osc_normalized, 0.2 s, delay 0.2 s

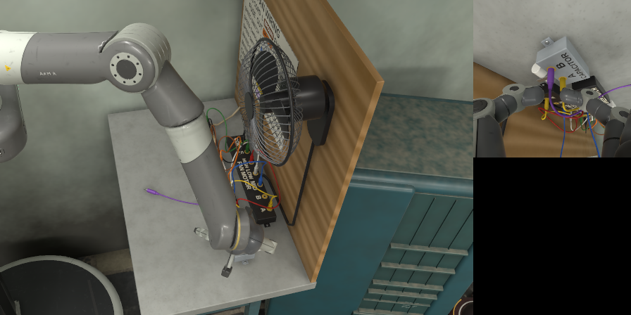R 616 -269 71, 39 38 -84, -70 71 0, 20, tips 0 -23 158, 30 124 158, 0 21 160, -30 125 157. Base. Camera 222 -960 1211, 30 61 -73, 93 -37 7

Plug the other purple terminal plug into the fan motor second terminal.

[-0.108, 0.162, 0.146, 0.000, 0.009, 0.037, 0.73, 0.000, 0.000, 0.000, 0.000, 0.007, -0.008, 0.000, 0.000, 0.000, 0.000, 0.000, 0.000, 0.000, 0.000, 0.000]
